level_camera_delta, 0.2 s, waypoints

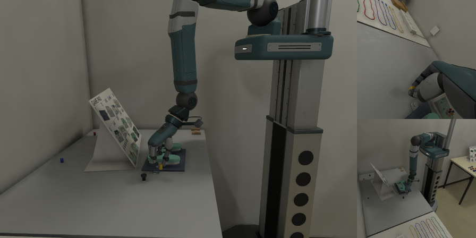R -65 343 794, -2 100 1, -85 -1 -53, 0, tips 15 36 124, 16 58 125, 7 44 65. Base. Camera 1178, 0 23 97, 100 1 0

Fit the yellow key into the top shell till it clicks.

R500480550499499498501t501510497i502491497m500500499 B500500500
